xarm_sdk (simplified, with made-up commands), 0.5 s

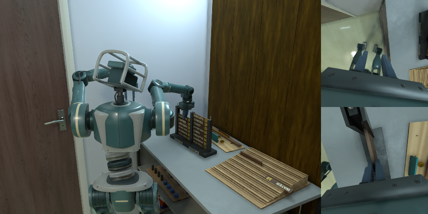R 560 -386 191, 14 9 -99, 52 -85 0, 7. L 416 -11 369, 0 0 -100, 0 -100 0, 36. Base. Camera -1359 -180 918, 95 -2 -32, -2 -100 -1
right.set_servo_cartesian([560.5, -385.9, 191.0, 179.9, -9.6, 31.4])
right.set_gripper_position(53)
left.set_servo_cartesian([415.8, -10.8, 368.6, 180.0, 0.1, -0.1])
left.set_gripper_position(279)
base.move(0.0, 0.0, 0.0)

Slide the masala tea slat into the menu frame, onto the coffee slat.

right.set_servo_cartesian([560.1, -385.9, 190.1, 180.0, -9.6, 31.4])
right.set_gripper_position(156)
base.move(-0.2, 0.0, 0.0)
